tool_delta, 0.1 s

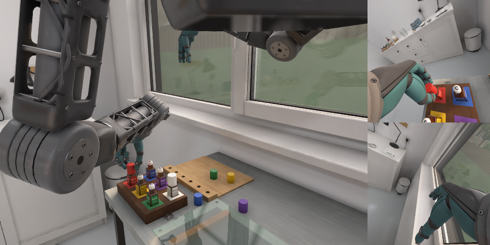R 6 11 1035, 0 100 0, -27 0 96, 96, tips 15 -12 123, 21 106 124, 4 106 125, -13 107 122. L -181 333 706, 0 100 0, 91 0 -41, 26, tips 15 -26 124, 23 -67 125, 7 -68 125, -10 -41 66. Camera 432, -1 27 96, 100 3 0

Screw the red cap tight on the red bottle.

R500500500500500500500 L500499500500500500494t500496500i500504500m500504500r500500500
